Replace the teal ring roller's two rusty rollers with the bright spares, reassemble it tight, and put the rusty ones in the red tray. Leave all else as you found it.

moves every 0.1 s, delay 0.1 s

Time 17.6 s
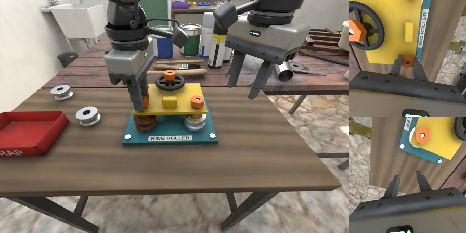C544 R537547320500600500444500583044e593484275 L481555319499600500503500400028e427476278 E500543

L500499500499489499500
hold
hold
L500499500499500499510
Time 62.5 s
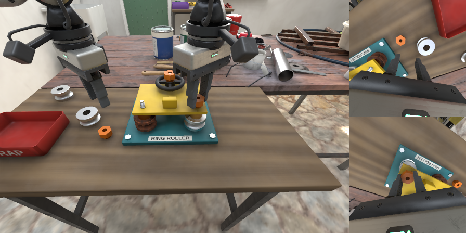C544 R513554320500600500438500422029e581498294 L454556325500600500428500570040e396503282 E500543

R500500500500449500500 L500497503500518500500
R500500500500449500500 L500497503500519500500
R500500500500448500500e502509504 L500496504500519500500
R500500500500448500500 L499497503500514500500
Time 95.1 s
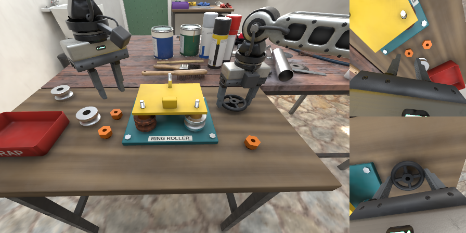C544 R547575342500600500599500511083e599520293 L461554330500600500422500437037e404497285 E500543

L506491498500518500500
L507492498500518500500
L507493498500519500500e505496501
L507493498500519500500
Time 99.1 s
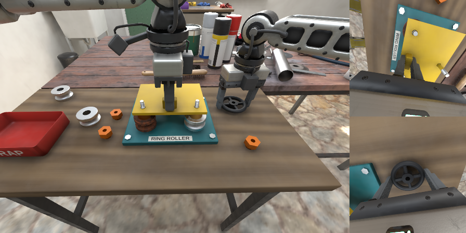C544 R547576342500600500599500511083e599520293 L497556319500600500499500600016e428504301 E500543

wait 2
R500500500500500500515 L500489500
L500478500
L501469501
L501467500
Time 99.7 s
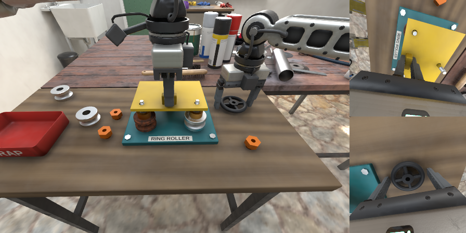C544 R547576342500600500599500511098e599520293 L497550319500600498498502600016e428502300 E500543

L500464500
R500498499 L498465502
R500488499 L486471507
R499476500500499500491 L471477513
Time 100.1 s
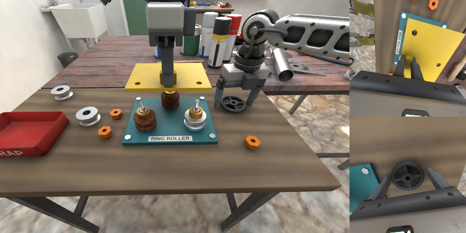C544 R547574342500600500599500511098e599519292 L495538320500600498499502600016e428498297 E500543

R492466500500497500500 L458484519
R484460499500494500483 L453489522e469503490
R474461499500493500500 L450492523e470505489
R465466499500493500491 L450493523e472502487
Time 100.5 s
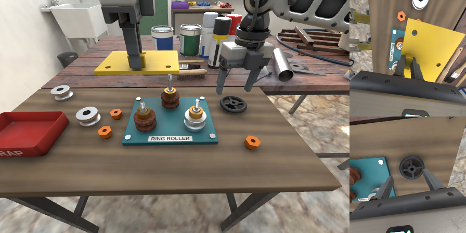C544 R540557342500600500598500518079e593513294 L475534330500600498499502600016e416499294 E500543

R459471499500493500500 L451497522e475502488
R456474498500493500490 L452500522e477506490
R455477498500492500500 L455510521e478512492
R455479499500492500490 L459520519e480514493
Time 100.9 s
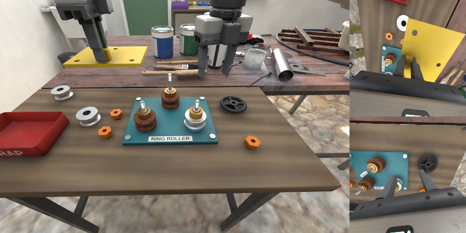C544 R521546342500600500596500529060e577506299 L453537339500600498499502600016e406503290 E500543

R454481499500493500500 L466532516e480518493
R454486499500493500500 L474539512e482520495
R459503499501495500500 L483544508e485522497
R469519499501498501500 L490545505e488519497
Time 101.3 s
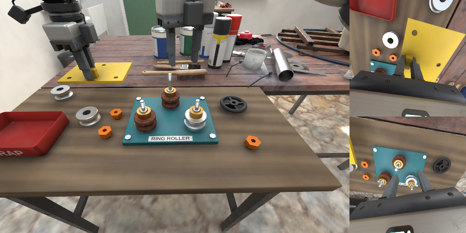C544 R501541342501600500592499539050e559503302 L441556345500600498498502600016e399513289 E500543

R484528499 L495541503e491517498
R495530499500500500497 L498533501e494514499
R500531499500500500497 L501522501e496509499
R501530500 L501511500e497505499
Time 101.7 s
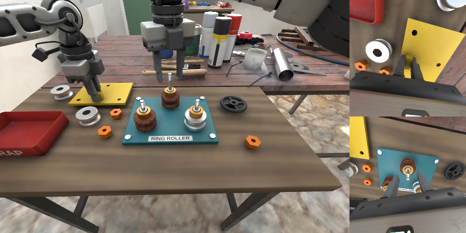C544 R497554342501600500592500539047e557509304 L439573346500600498499502600016e396519289 E500543

R501526500 L500502500e497502498
R500520499 Le499500499
R501511499
hold
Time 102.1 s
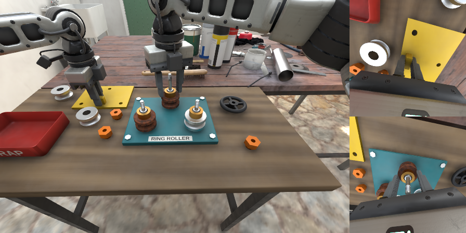C544 R497563342500600500592500539047e559513305 L439574346500600500499500600016e395520289 E500543

R500499500
R500499500500500500460
R500499499500499500460
R500499499500500500462
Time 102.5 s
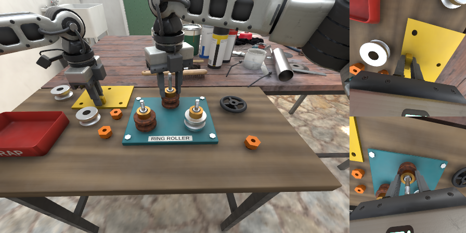C544 R497563342500600500592500539031e559513305 L439574346500600500499500600016e395520289 E500543

R500499500
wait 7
R500499499
hold
hold
hold
L500496500
hold
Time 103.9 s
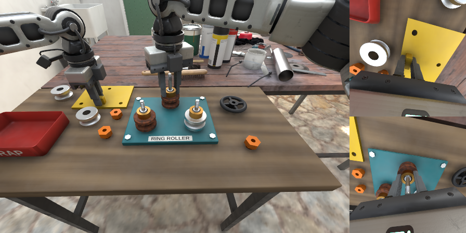C544 R497563342500600500592500539031e559513305 L439574346500600500499500600016e395520289 E500543

hold
hold
L500495500
hold
hold
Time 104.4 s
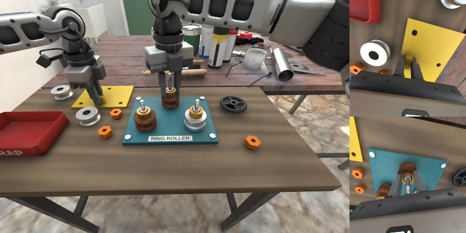C544 R497563342500600500592500539031e559513305 L439574346500600499499501600016e396520289 E500543

hold
L500495499500500500500
hold
hold
hold
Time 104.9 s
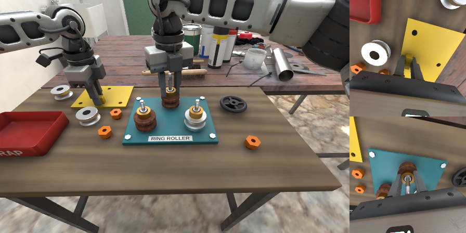C544 R497563342500600500592500539031e559513305 L439574346500600498499502600016e396520289 E500543

R501488499 L501496500501500500512
R501477499 L500500500
R500471500
R500471501
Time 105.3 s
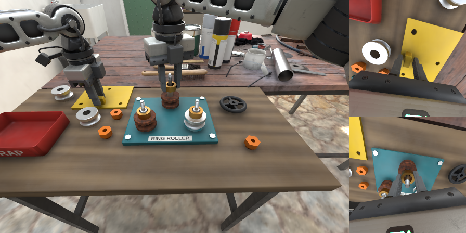C544 R497555342500600500592500539031e558510304 L439573346500600499499501600028e396520289 E500543

R500469500
R502470498 L500499500
R515475492500502500500 L501486500501500500500
R530482485500504500500 L504472500501502500508
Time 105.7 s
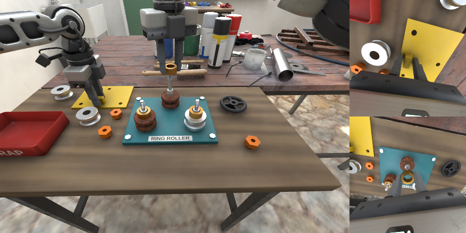C544 R500543340500600500593500538031e559504302 L439571346500600500499500600028e396519289 E500543

R541495480500505500500 L516466499500515500500
R545509477500505500500 L529467498500530500516
R547517476499505500500e554506486 L540471497500537500500
R546520476499505500500 L545474497500539500508
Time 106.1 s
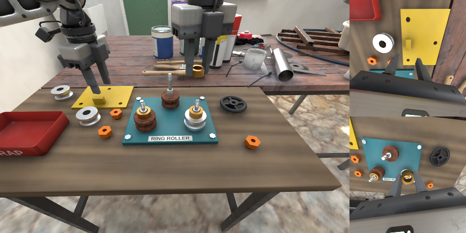C544 R519544331500600500595500531031e581505298 L451557345500600500536500593044e402514293 E500543

R542526478499505500500 L547476497500540500500
R538533481500505500500 L547476497500540500508
R532540484500505500500 L547476497500539500500
R524544487499505500500 L547477497500539500508e539486510
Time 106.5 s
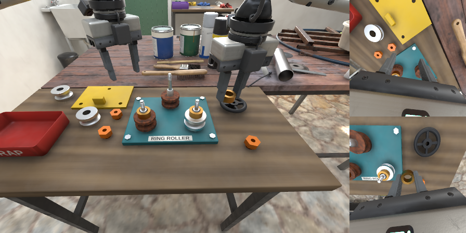C544 R536559322500600501597500523031e600513290 L472546344500600500583500556060e418509299 E500543

R515544492 L548479497500539500500
R507538497500501500500e508514497 L548484497500537500500e542489506
R502526499 L543502497500527500500e534496505
R500513500 L534519497500515500500
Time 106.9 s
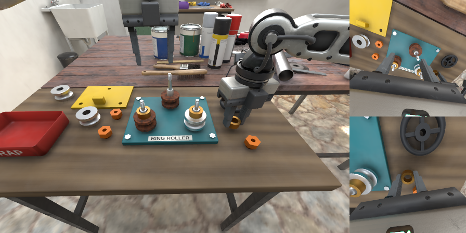C544 R540575320500600500598500520031e605520288 L492541342499600500600501507068e435504302 E500543

R500505500 L518531499500506499500
L505535500500501499503
L500537500
L500536500
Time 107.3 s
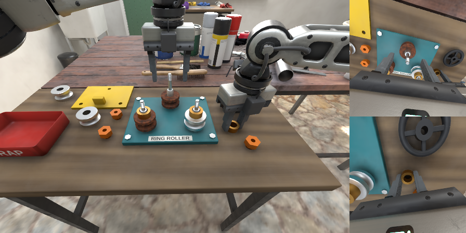C544 R540576320500600500598500520031e605520288 L497556342500600500600500502071e436511305 E500543

L500532500
L499525500
L500514500
L500504500501500500460
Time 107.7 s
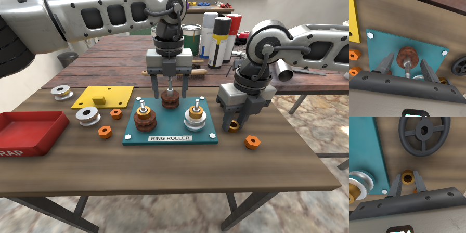C544 R540576320500600500598500520031e605520288 L497567342500600500600500502071e434517306 E500543

L500500500501500500460
L500499500500500500460
L500499500500500500490
L500499500500500500490
L500499500500500500490
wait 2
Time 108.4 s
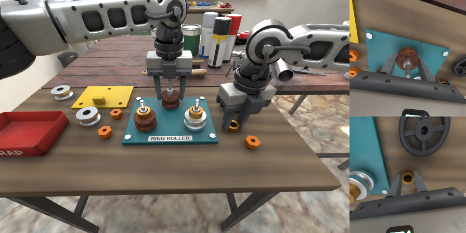C544 R540576320500600500598500520031e605520288 L497567342500600500600500502055e434517306 E500543

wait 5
L500498500
hold
hold
R500500500500500500512 L500486500
L500474500
L500468500
L500466500
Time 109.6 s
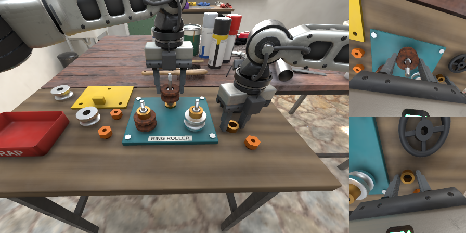C544 R540576320500600500598500520043e605520288 L497558342500600500600500502055e435513305 E500543

L500465500
R500498500 L500466500
R500489500 L500467500
R499477500 L498467499
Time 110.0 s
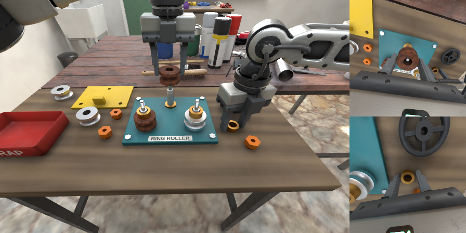C544 R540574320500600500598500520043e605519288 L497544342500600500600500502055e439506303 E500543

R497464500500499500500 L484471495500495500500e491483492
R494455500500497500500 L468479491500490500500e472480487
R486452499500496499500 L456492488500488500500e457488485
R478455499500496499503 L452504485500488500500e450499486
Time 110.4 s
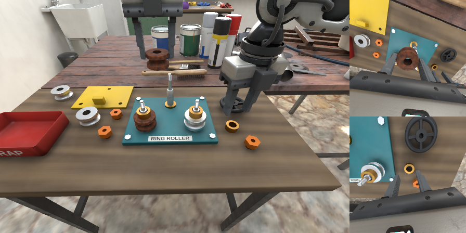C544 R537556320500600500597500524043e601511289 L485535339500600500599500514055e428499298 E500543

R468462500500496500500 L450511485500488500500e449506485
R459471499500495500500 L450512486500487500500e452508482
R453482499500495500500 L450512486499487500500e455510479
R450490499500496500500 L450511485499488500500e458511476
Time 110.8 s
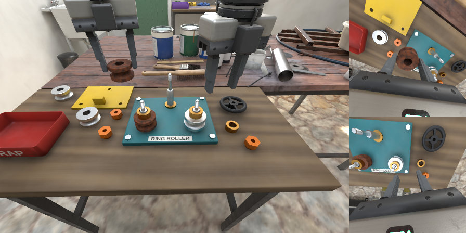C544 R520543320500600500595500531046e586503295 L463541332500600500595500533055e406503290 E500543

R448497499500496500500 L450511485500488500500e460512473
R447501499501496501503 L450511485500487500500e463514472
R447503500501496501500 L450512486499487501500e466515471
R449506500500496500500 L450512486499488501500e469516469
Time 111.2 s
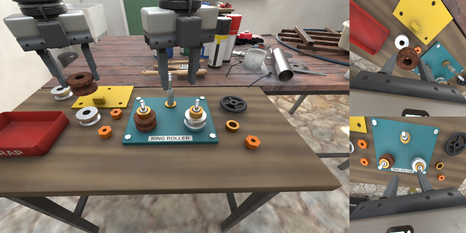C544 R496543319500600500593500537049e565500300 L440547326500600500586500550055e389509278 E500543

R456517499500497500500 L450511486500488500500e472516467
R465526499 L451511485500488500500
R481532500 L451511485500488500500
R494533500 L451511486500488501500
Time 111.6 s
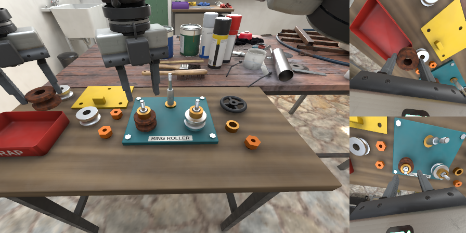C544 R481553319501600500592499539049e551505302 L418552319501600500576499565055e378518263 E500543

R500529500 L451511486500491501500
R501523500 L453510486500494500500
R501513500 L462508489
L473505493
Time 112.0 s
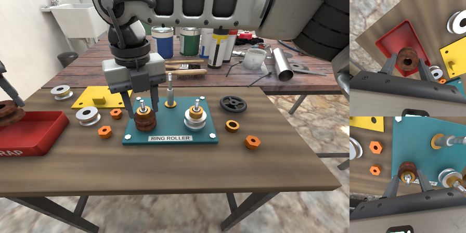C544 R481563319500600500592500539049e552509304 L398558314501600500568499573055e372526250 E500543

L487502496
hold
L500498500
R500499499500500500460
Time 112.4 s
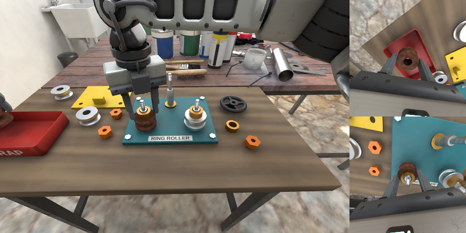C544 R481563319500600500592500539049e552509304 L394559313500600500569500573055e371527248 E500543

R500499499500500500460
R500500500500500500469 L501498500
hold
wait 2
R500488500 L500502499
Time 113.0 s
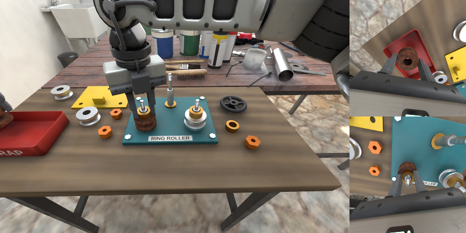C544 R481563319500600500592500539031e552509304 L394558313500600500569500573055e371527248 E500543

R500475500 L499506497
R500469499 L499509497
R504469500e501483493 L500511499
R520474500500502500500 L501515500
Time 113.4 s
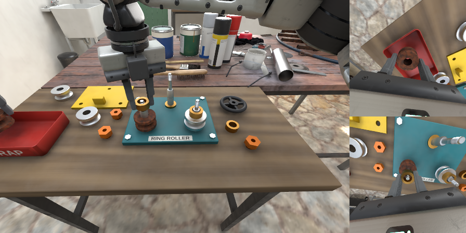C544 R481552319500600500592500539031e551504302 L394562312500600500569500573055e371528247 E500543

R537480500500505500500 L500518500
R549489501500506500500 L501516500
R554496501500507500500 L500512500
R556498500499507500500 L500506500
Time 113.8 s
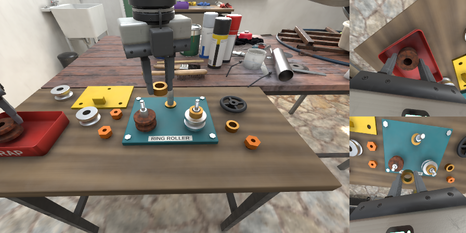C544 R498545319500600501595500532031e570502300 L394570312500600500569500573055e371530245 E500543

R556498500499506500500e549503486
R554499501500506499500e545503483
R551500501500506499500e541506482
R540506501e533509485
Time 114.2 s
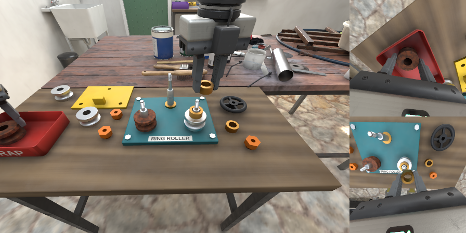C544 R522545320500600500597500523031e591504292 L394571312500600500569500573055e371530245 E500543

R527510500
R512507500
R503502500
hold
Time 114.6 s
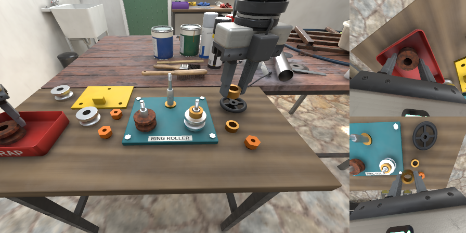C544 R532548320500600500598500521031e597507290 L394571312500600500569500573055e371530245 E500543

R500500500
hold
hold
hold
R500500501
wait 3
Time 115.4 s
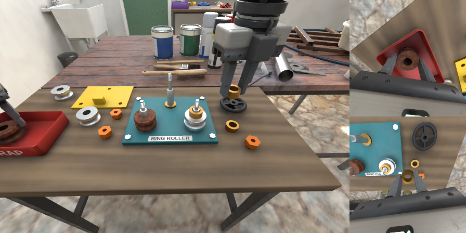C544 R532548320500600500598500521031e596507290 L394571312500600500569500573055e371530245 E500543

L500500499500500500512
hold
hold
hold
L500494500
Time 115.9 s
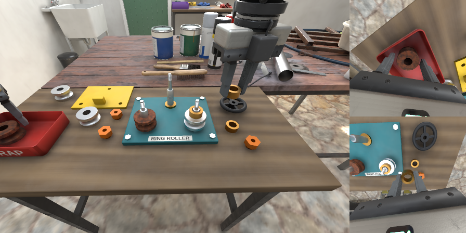C544 R532548320500600500598500521031e596507290 L394571312500600500569500573067e371530245 E500543

L500484500
R500500500 L509477502500503500500
L526475503500509500500
L540478503500513500500e506483520
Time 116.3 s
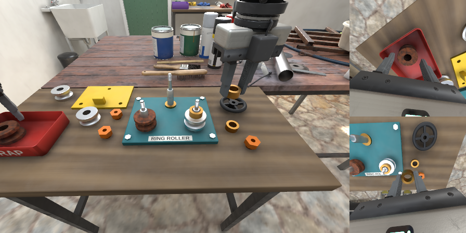C544 R532548320500600500598500521031e597507290 L397563312500600500571499570067e371527249 E500543

L548484504500515500500
L551488505500515500500
L552490505499515500500
L552489504499515500500
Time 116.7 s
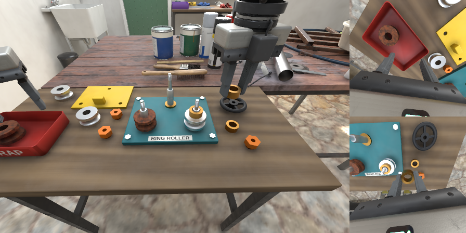C544 R532548320500600500598500521031e596507290 L418556314500600500585500552067e376519261 E500543

L552489504500515499500
L552489504500515499500e523479531
L552489505500514500500
L552489505501514500503
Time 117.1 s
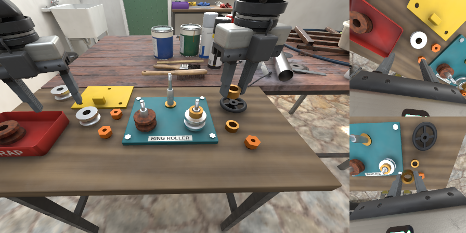C544 R532548320500600500598500521031e596507290 L442552316500600500595501531067e387510276 E500543

L552489504500515499500
L552489505500515499500e536483527
L552490505500515499500
L548498504500512500500
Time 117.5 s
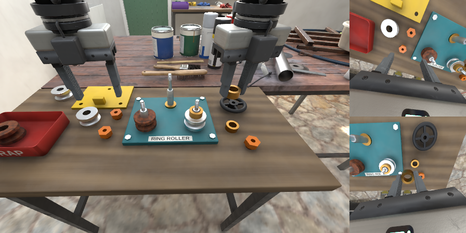C544 R532548320500600500598500521031e596507290 L465547318500600500600500509070e403503289 E500543

L543511504
L530522503
L513530501
L502534500e498513505
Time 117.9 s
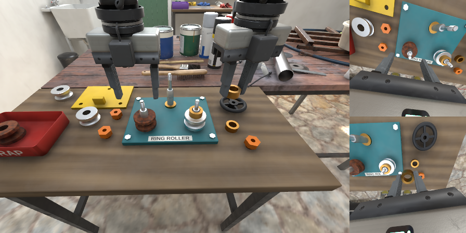C544 R532548320500600500598500521031e596507290 L481553319499600500600501501070e413505296 E500543

L499535500500500499500e496512503
L500532500
L500528500
L499519500
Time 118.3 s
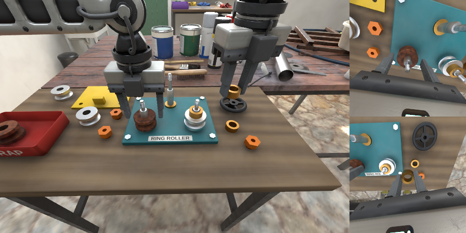C544 R532548320500600500598500521031e596507290 L481567319500600500600500501070e412511298 E500543

hold
L500501500
hold
L500500500500500500460
